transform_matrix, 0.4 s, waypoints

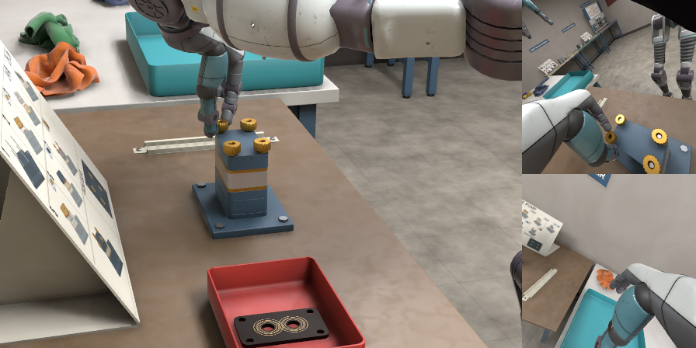R 545 -429 444, 0 0 -100, 100 0 0, 119, tips 21 -14 152, 30 130 154, 6 130 155. L 735 118 134, 0 2 -100, 49 87 1, 15, tips 21 -33 153, 23 -83 155, 9 -54 88. Camera 837 1342 585, -12 -91 -40, -99 13 1
right matrix: 0.001 1.000 0.003 0.545 1.000 -0.001 0.002 -0.429 0.002 0.003 -1.000 0.444; gripper: 0.119; thumb: 0.021 -0.014 0.152; index: 0.030 0.130 0.154; middle: 0.006 0.130 0.155
left matrix: -0.872 0.489 0.001 0.735 0.489 0.872 0.017 0.118 0.008 0.015 -1.000 0.134; gripper: 0.015; thumb: 0.021 -0.033 0.153; index: 0.023 -0.083 0.155; middle: 0.009 -0.054 0.088

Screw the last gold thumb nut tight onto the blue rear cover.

right matrix: 0.000 1.000 0.000 0.544 1.000 0.000 0.000 -0.429 0.000 0.000 -1.000 0.444
left matrix: -0.997 -0.075 0.007 0.736 -0.075 0.997 0.004 0.119 -0.007 0.003 -1.000 0.134; gripper: 0.016; thumb: 0.021 -0.033 0.154; middle: 0.009 -0.054 0.093
